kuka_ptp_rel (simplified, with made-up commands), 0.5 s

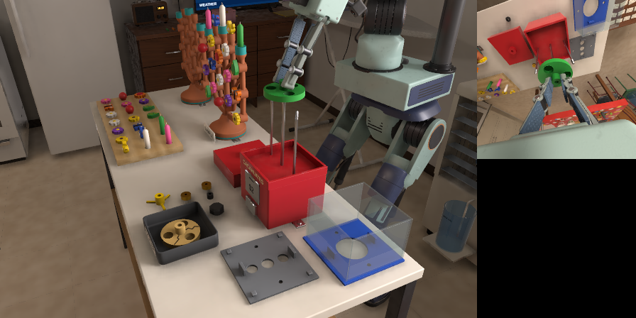R joints -37 12 -12 104 -16 45 45, 539 179 317, 42 -6 -91, 16 99 1, 21. Torso joints 309. Base. Camera 1033 771 578, -46 -73 -51, -84 55 -3

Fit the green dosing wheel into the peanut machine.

PTP_REL {A1 -0.02, A2 1.23, A3 -0.12, A4 1.99, A5 -0.56, A6 -3.09, A7 1.09}
GRIP(9.9)
